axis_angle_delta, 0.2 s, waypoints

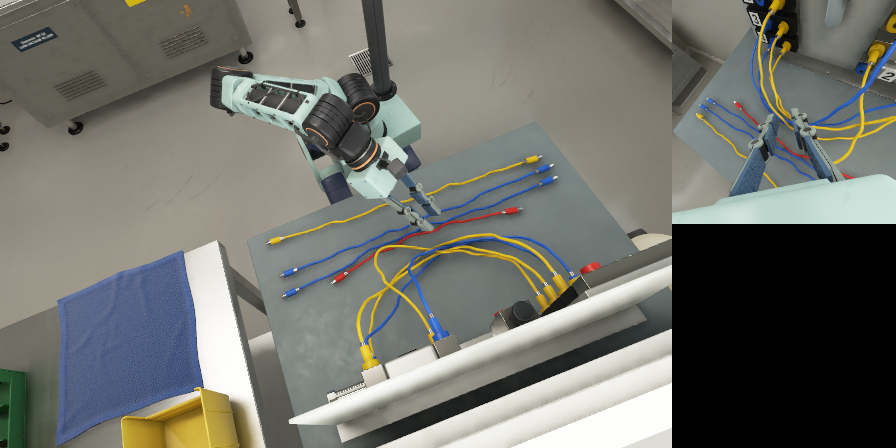R 484 -64 184, 50 36 -79, 57 -82 -1, 25. Camera 803 -270 934, -47 5 -88, 45 87 -19

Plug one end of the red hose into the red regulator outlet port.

position: 0.2 5.2 -0.9; rotation: -0.09 0.17 0.98 9.2
